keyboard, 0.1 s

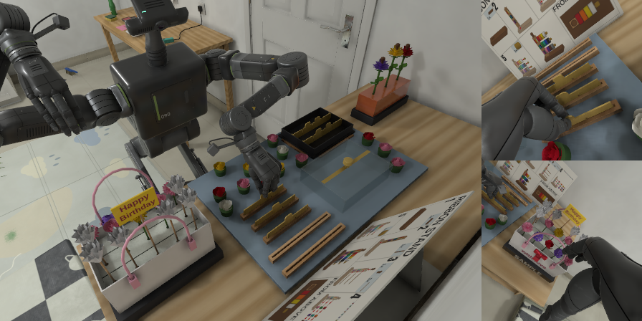R -418 369 583, 0 100 0, 68 0 -73, 96, tips 15 -12 123, 21 106 124, 4 106 125, -13 107 122, -28 104 102. L 28 656 576, 5 100 -5, -69 7 72, 0, tips 15 -39 125, 17 -52 126, 7 -44 68, -10 -40 60, -21 -40 55. Base. Camera 723, -4 67 74, 100 6 0

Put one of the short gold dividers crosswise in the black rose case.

L> d1 r13 w1
